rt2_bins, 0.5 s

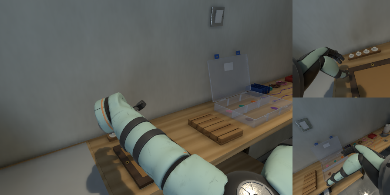R 375 -83 382, 23 78 -58, 88 -42 -22, 81, tips 13 -10 103, 18 89 104, 3 90 105. L 391 694 97, 35 -24 -90, -77 -63 -13, 33, tips 12 -19 105, 20 -65 106, 6 -63 106. Base. Camera -121 669 413, 92 -14 -37, -17 -98 -5

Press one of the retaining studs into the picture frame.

0 128 128 128 128 128 128 0 128 128 128 128 128 128 128 128 128 169 138 113 152 173 184 202 128 127 128 128 133 127 128 132 127 128 128 128
